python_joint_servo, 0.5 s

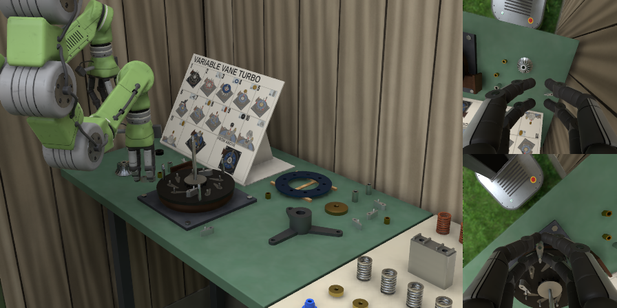R joints -35 -18 37 85 133 131 116, 363 5 88, 1 1 -100, 61 79 1, 0, tips 18 -4 146, 18 8 146, -18 9 147, -18 -9 147. L joints 14 -26 66 75 117 152 24, 424 282 188, 0 0 -100, -21 98 0, 13, tips 18 14 147, 18 -15 147, -18 -14 146, -18 14 147. Torso joints 836. Base. Camera -365 -1290 773, 56 72 -40, 78 -62 -3
right.servo_j([-0.619, -0.306, 0.652, 1.483, 2.313, 2.287, 2.017])
right.gripper.move(0.000)
right.move_thumb(0.018, -0.004, 0.146)
right.move_index(0.018, 0.008, 0.146)
right.move_middle(-0.018, 0.009, 0.147)
right.move_ring(-0.018, -0.009, 0.147)
left.servo_j([0.246, -0.458, 1.149, 1.307, 2.038, 2.653, 0.425])
left.gripper.move(0.013)
left.move_thumb(0.018, 0.014, 0.147)
left.move_index(0.018, -0.015, 0.147)
left.move_middle(-0.018, -0.014, 0.146)
left.move_ring(-0.018, 0.014, 0.147)
torso.move(0.836)
base.move(0.000, 0.000, 0.000)

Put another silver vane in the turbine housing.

right.servo_j([-0.399, -0.277, 0.666, 1.431, 2.309, 2.288, 1.816])
right.move_thumb(0.018, -0.001, 0.145)
right.move_index(0.018, 0.004, 0.144)
right.move_middle(-0.018, 0.002, 0.144)
right.move_ring(-0.018, -0.002, 0.144)
left.servo_j([0.246, -0.461, 1.150, 1.311, 2.038, 2.652, 0.425])
left.move_thumb(0.018, 0.015, 0.146)
left.move_index(0.018, -0.014, 0.147)
left.move_middle(-0.018, -0.014, 0.147)
